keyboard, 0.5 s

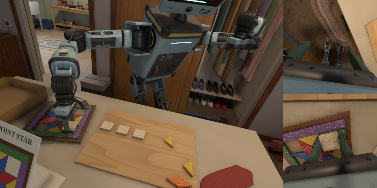R -270 530 540, 0 100 0, -1 0 -100, 52. L 526 250 849, 0 100 0, -85 0 -52, 110. Base. Camera 1362, 6 53 85, 99 -11 0

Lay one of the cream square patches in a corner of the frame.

R> a4 f3 x1
